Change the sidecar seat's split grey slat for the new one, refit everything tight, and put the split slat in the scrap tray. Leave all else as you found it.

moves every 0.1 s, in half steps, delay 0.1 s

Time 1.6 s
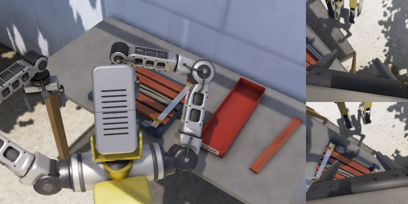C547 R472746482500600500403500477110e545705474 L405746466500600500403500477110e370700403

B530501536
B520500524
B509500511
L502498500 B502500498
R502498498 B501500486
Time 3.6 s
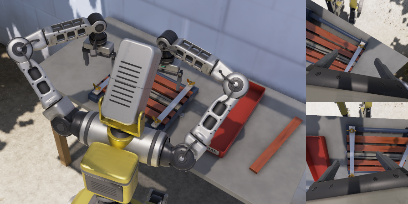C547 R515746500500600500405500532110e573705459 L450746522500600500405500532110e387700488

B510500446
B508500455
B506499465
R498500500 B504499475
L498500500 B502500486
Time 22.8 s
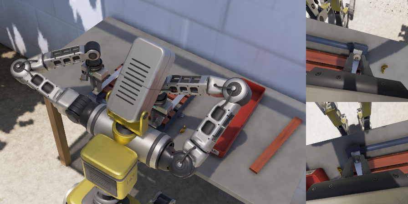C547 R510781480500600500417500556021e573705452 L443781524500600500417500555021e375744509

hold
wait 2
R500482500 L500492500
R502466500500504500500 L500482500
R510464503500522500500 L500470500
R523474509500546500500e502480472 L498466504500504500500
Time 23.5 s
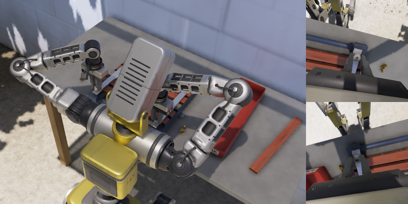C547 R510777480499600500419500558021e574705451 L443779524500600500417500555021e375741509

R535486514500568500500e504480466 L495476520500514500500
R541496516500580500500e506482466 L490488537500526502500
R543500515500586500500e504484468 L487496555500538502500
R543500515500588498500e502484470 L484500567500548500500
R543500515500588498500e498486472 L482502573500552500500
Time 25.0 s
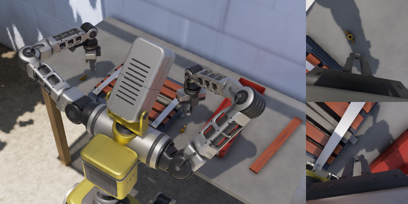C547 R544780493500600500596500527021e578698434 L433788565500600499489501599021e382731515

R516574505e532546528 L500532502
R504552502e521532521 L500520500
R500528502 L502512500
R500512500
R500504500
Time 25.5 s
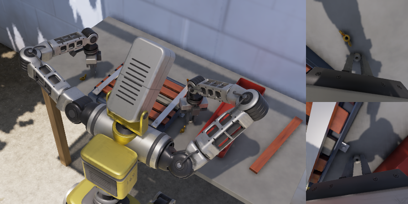C547 R548794494500600500598500520021e584708440 L433794566500600500489500599021e382733516

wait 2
R500500500500500500519 L500502498500500500519
hold
L498500500
hold
R500490500 L500490500
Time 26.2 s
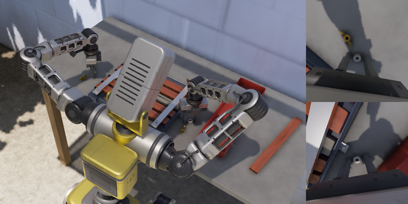C547 R548794494500600500598500520040e584708440 L433794566500600500489500599040e382733515

R500474500 L500472500
R500452500 L500448500
R500434500 L502430500
R500422500 L502420500
R500420500 L500418500500502500500
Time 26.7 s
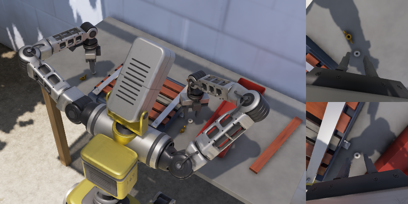C547 R548785494500600500598500520040e584705437 L433784566500600500489500599040e382730515

R497432520500498500504 L517432509500518500504
R491454555500492500500e472490536 L550456525500544502500
R487476587500488500505e462500568 L576480538500566502505
R484492603500486500500e457514587 L589496543500578500500
R480498609500484500505e453526591 L593500545500582498505
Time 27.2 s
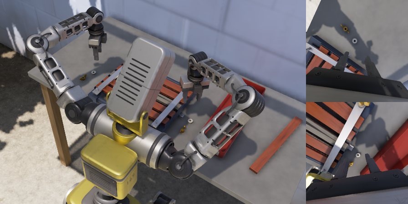C547 R546769504500600500597500524049e578702441 L443769570499600500518500598049e393718518

R481502611500482500500e447534591 L593502545500584498500
R482504609500484500506 L591502545500582500506
R484502609502484500500 L589502543500580500500
R487516587502488500500 L572514534500564498500
R493538551502492498500 L541536522502540498500
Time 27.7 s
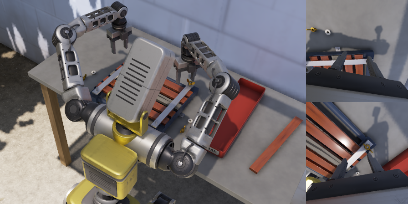C547 R541769534499600499592501539060e563712466 L467769582499600499581501558060e418715530

R497544522 L517542509502518500500
R500532508 L504532504
R500516500 L500518500
hold
hold
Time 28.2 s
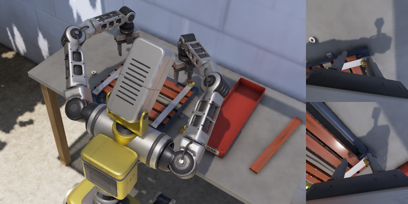C547 R540777541500600500591500542060e560718472 L473777585499600500591501542060e423719534

hold
hold
hold
R481500489500498502500 L481500491
R467500476500496502500 L467498480500498500500
R477498455500496500500 L477498457500496500500
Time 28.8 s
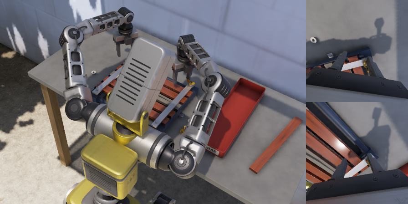C547 R538777539500600500590500543061e560718471 L471777584500600500590500543061e421719533

R500498440500496500500 L500498440500496500500
R531500444e543474455 L533498444500496500500
R550500461498498500500 L550498463500496500500
R556500495498496500500 L554500495500496500500
R548500525500496500500 L546500525
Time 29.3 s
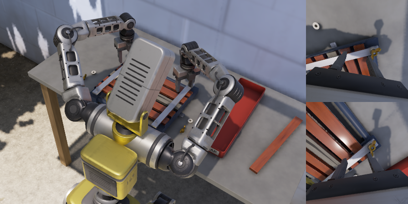C547 R541777528500600500589500546060e569712462 L475777573500600500589500546060e417716530

R523500551500496500500 L523500551498498498500
R496500562 L498500560500496498500
R465500554500496498500 L467500554
R448500533 L448500533500496500500
R446500499500496500500 L446500501500496500500
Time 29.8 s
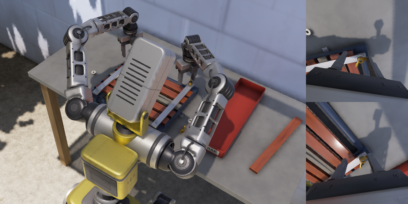C547 R543777540500600499587500549060e563718470 L476777585500600500587500549060e426718534

R456500471502496500500 L456500471500496502500
R481498449502496500500 L481500447500496502500
R508498437500496502500e541466455 L508500437500496500500
R537498448498496502500 L537498448500496500500
R554500467498496500500 L554498465500496500500
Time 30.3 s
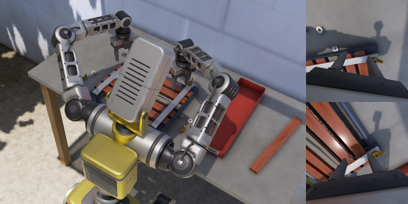C547 R538777530500600500585500553060e565713465 L471777575500600500585500553060e414717530

R554500501 L556498499
R544500529500498500500 L544500529498498500500
R519500551500496500500 L517500551498496500500
R491502559500496500500 L492500561500496500500
R461500550500496498500 L463500550502496498500
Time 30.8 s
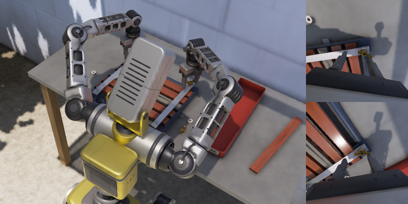C547 R547777534499600500583501555060e569716464 L481776579499600499583501555060e425716532

R444500529500496500500 L446502531
R446500495500496500500 L446500497500496500500
R460500466502496500500 L460498466500496500500
R487498447502496500500 L487498445500496500500
R512498439500496500500e541470453 L512498439500496502500
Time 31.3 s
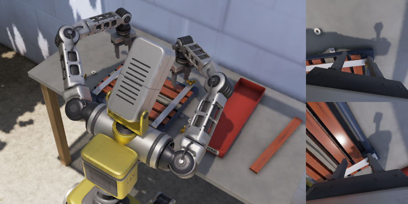C547 R536777535500600500581500558060e562716469 L469777580501600500581499558060e417717532

R541498451498496502500e543480455 L541500451500496502500
R556500471 L556500471500496500500
R554500505500498500500 L554500503
R542500534500496500500 L540498534498496500500
R513500553500496498500 L513500553
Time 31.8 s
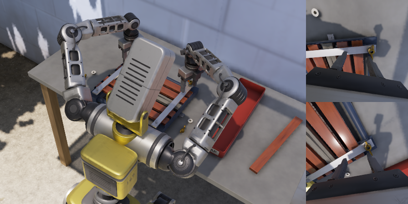C547 R547776528499600500579500561059e572713461 L480776573499600500579500561059e421714531

R487500559500496498500 L487500559500496498500
R457500547 L459500547502496498500
R443500525500496500500 L444500527502496500500
R447500491 L447500493500496500500
R462500462502496500500 L462500464500496500500
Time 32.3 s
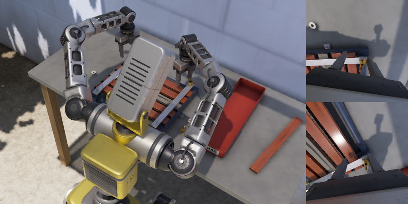C547 R540776539500600499577500564060e562718470 L473776583500600500577500564060e423717533

R489498445502494502500 L491498444500496502500
R519498441 L518498439500496502500
R547498455498498500500e542484457 L545498453500496500500
R559500476498496500500 L559500476
R553500509500496500500 L555500509500498500500
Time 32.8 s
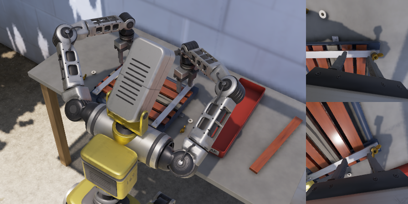C547 R542776526500600500574500567060e570713462 L476776571500600500574500567060e416714529

R540502536500496500500 L538500536500496500500
R509500554 L509500554500496500500
R479500557500498500500 L481500559500496498500
R456500539500496500500 L456500539500496498500
R449500515 L447500517500496500500
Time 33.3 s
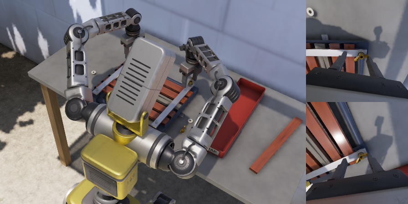C547 R546776537499600500572501569060e568718467 L480776581500600500572500570060e426716533

R464500502 L464500502
R486498499502498500500 L486500499
R498500500
hold
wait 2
R510500505 L510500507
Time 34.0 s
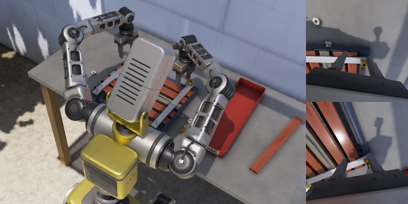C547 R540776537500600500571500570060e564718469 L473776582500600500571500570060e421717532

R523500511 L523500513
R537504510 L537502508
R540506502 L540504502
R532506496 L532508496
R518510495 L520510495
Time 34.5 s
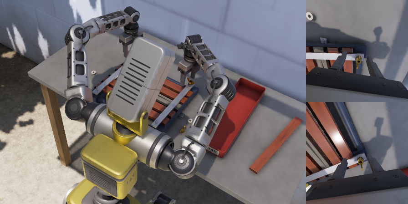C547 R546777539499600500571500570060e566720469 L480777584500600500571501571060e428717534

R508508496 L508508496
hold
hold
R498498500500500500460 L500498500500500500460
R498500500500500500460 L500500500500500500460
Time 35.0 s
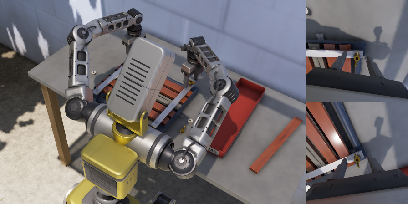C547 R549778538500600500571500570060e568720468 L482778583500600500571500570060e430718534

R500500500500500500460 L500500500500500500460
R500500500500500500480 L500500500500500500480
hold
hold
R500500500498496500500 L500500500500496500500
R500500500498476500500 L500500500500476500500
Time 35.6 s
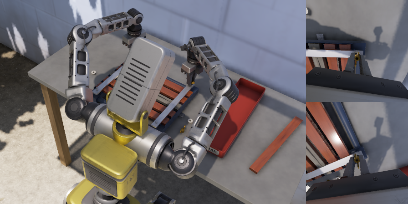C547 R549778538500600501571500570016e568720468 L482778583500600500571500570016e430718534

R500500500500452500500e500502500 L500500500500452500500
R500500500500426500500 L500500500500426500500e500500500
R500500500500412500500 L500498500500412500500
R500500500500420500500 L500500500500420500500
R500498500500438500500 L500498500502438500500e496504502
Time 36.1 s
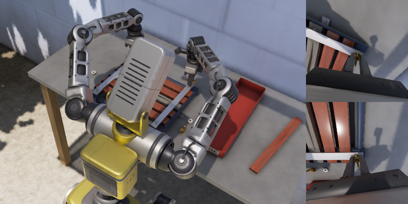C547 R549778538500600500528500596016e568721469 L482778583500600500528500596016e430717534

R500494500500466500500 L500494502500464500500
R500490500500488500500 L500492502
L500492500
hold
L500500500
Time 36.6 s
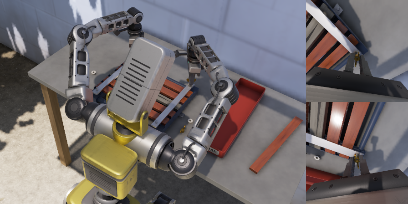C547 R549776538500600500498500600016e569722469 L482776583500600500498500600016e430717534

hold
R500498498500502500500 L498498500
R504492496500510500500 L492492502500492500500
R511486489500522500500 L482486507502480500500
R523490477500546500500 L461490516500458500500
R532496466500566500500 L441496526500438500500
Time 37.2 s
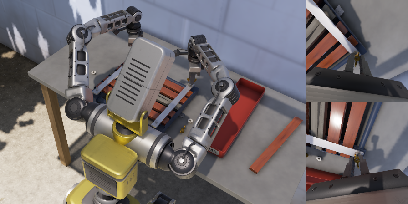C547 R550775537500600500507500600016e569721468 L481775584500600500491500600016e429717533

R538498462500576500500e532476460 L430500530500426500500
R540500460500578500500e530476458 L426500532500422500500
R540508458500580500500e530480458 L424508533500424500500
R538520460498576500500e528488460 L424524533500430500500
R532548466498554502500e528504472 L434550528500452500500
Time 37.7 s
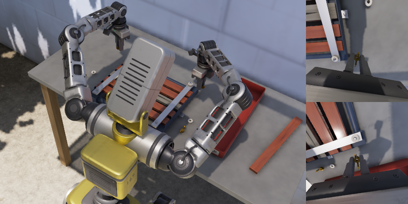C547 R560775527500600500568500573016e578715457 L462775592500600500432500573016e421717532

R525574474500530500500e527518482 L449572523500478502500
R515578485500512500500e520522495 L471574514500494502500
R506564494500504500500 L486562507
R502540498 L494542502
R500524500 L498524500500500500500
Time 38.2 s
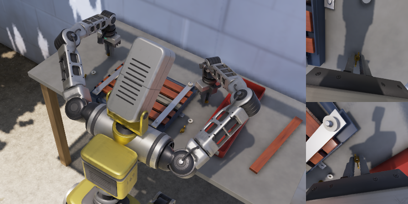C547 R566792521500600500586500551016e584719453 L451791597500600500417500556016e416724534

L500510500
hold
R500500500
hold
R500500500500500500524 L500500500500500500524
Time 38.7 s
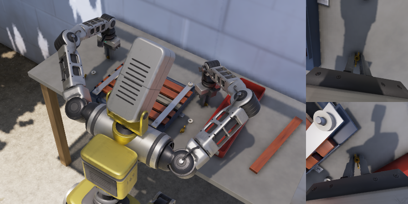C547 R566795521500600500586500551016e584720454 L450795597500600500417500556016e416725535

hold
hold
hold
R500498500 L500496500
R500482500 L500482500
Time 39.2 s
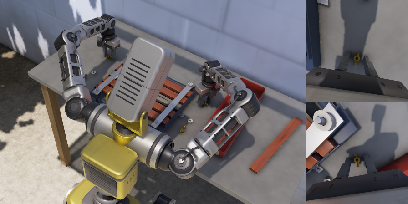C547 R566795521500600500586500551040e584720454 L450795597500600500417500556040e416725535

R500460500 L502464500
R500438500 L502444500
R498424502500502500500 L502430500
R490422509500516500500 L506422496
R483428519500534500500 L517426491
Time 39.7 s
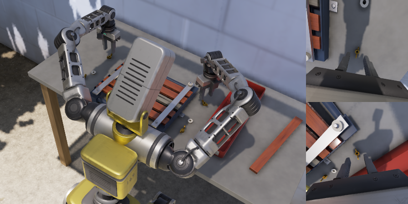C547 R565780521500600500587500549040e583716452 L451781597500600500417500556040e417721533

R472454532500556500500 L549448479
R462480540500574500504e448482537 L580474467500500500504
R459496545498582500500 L596492460e534488500
R457498545500584500500 L598500458e534496504
R456506543500584500500 L592510460
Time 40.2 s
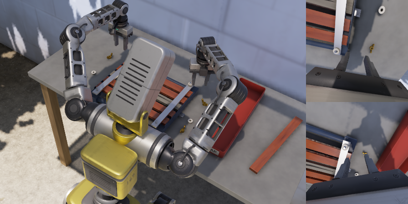C547 R556772531500600500600500490044e571711459 L469771589500600500417500556044e423715532

R460514540500578500500 L580518465e535504508
R474534528500552500500e484528529 L549536479e515520511
R489548513500526500500 L518546493e501524512
R496542504 L502538500
R498524502502502500460 L500522500500500500460
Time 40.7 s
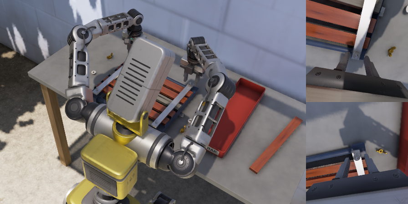C547 R549779538499600499583500444044e563715468 L483780583500600500417500556044e430718534

R500510500502500500460 L498510500500500500460
R502504500500498500470 L500504500500500500476
hold
hold
hold
R500486500 L498484500
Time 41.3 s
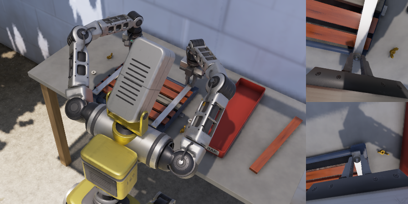C547 R549781538499600500583500445021e564716468 L483781583500600500417500556021e429719535

R500470498 L494466500
R503464484 L474462500
R508470463 L444472501
R516482429 L410486501
R520494407 L388494501
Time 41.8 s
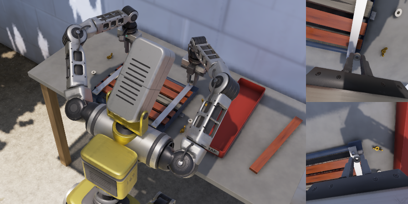C547 R550775533500600500583500445021e566712464 L474774583500600500417500556021e425717533

R522506397 L378502499
R520518401 L382510499
R515548423 L398538500
R511574449e541526478 L422566501
R507578476e530534500 L450580501
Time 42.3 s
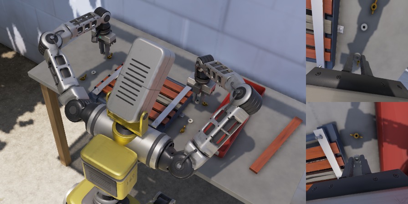C547 R555781509500600500583501445021e579706444 L445780583500600500417500556021e401722527

R503566490e523534511 L474574502
R500544496e517530511 L488552501
R500526498e512522507 L498532500
R500510500e506512504
L500504500
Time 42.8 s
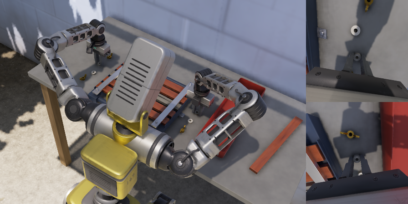C547 R556794506500600500583500445021e586714446 L439794583500600500417500556021e396729526

hold
hold
R500502500500500500519 L500502500500500500519
hold
L500500500
hold
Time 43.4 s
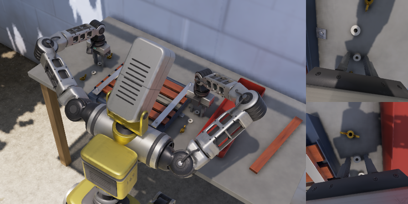C547 R556794506500600500583500445040e586714446 L439794583500600500417499556040e396729526

R500492500 L500488500
R500478500 L500472500
R500458500 L500450500
R500440500 L500430500
R496430502 L510424491
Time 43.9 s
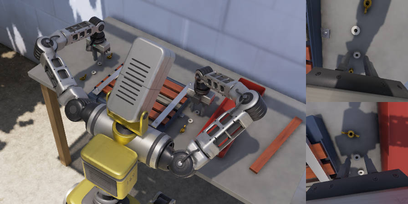C547 R556790506500600500583500445040e586713444 L439789583500600500417500556040e396727526

R488428501 L522428473
R464440502500500500505 L539448450500500500505
R432464508 L558474428
R410486509498500500507 L569494416498500500507
R402496510e446478541 L573502412e506488496
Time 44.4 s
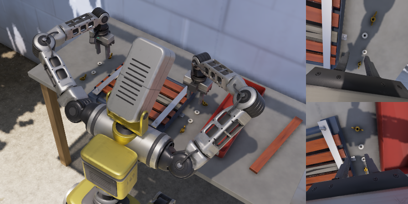C547 R548774507500600500583501445045e581706444 L448773573500600501417499556045e396721522

R416512509 L565510418e508492502
R446534505 L550526435
R474546504 L536540460
R490542501 L517546481
R498530500 L504538496
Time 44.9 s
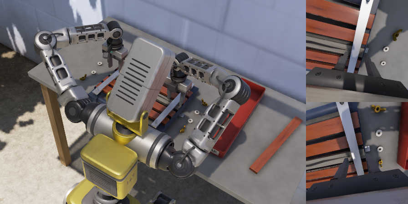C547 R530779509500600499583500444050e571705453 L463778554499600500417499556050e398718523

R500518500 L498524500
R502510500502500500460 L500512502500500498460
R500504500502500500460 L500506500500500500460
R500500500500500500460 L500502500500500500467
R500500500500500500475
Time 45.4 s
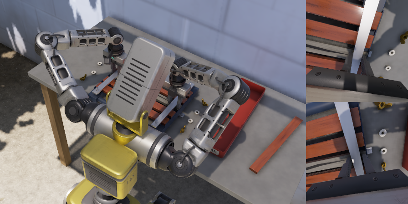C547 R530784509499600500583501444025e572706454 L463784554500600500417500556025e398720524

hold
hold
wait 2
R500492500 L500492500
R500482500 L500484500
R500472502 L502472502
